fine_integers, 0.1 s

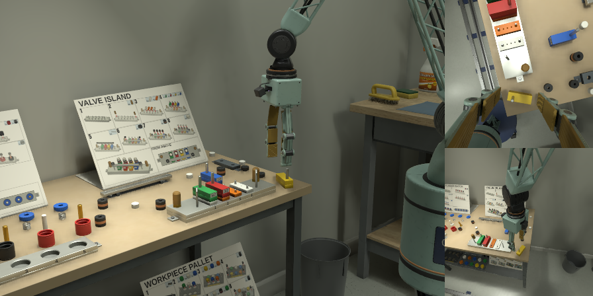R 95 -530 103, 2 -2 -100, -85 -53 -1, 92. Base. Camera 1758 -305 621, -93 -23 -28, -23 97 -2
9473,-52977,10292,27445,-15167,361,9206,0,0,0

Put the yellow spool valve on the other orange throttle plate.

7817,-51622,9392,27265,-15588,-58,9205,3,3,0
